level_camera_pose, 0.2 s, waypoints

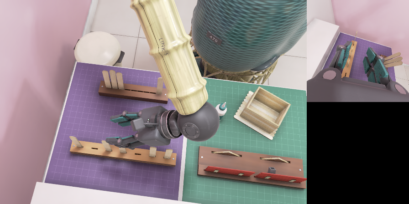R -64 718 235, -76 64 10, 13 -1 99, 45. Camera 899, 3 91 41, 100 -3 0
R484680309424564510513499599045

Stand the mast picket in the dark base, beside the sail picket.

R484685305424564509512500599045
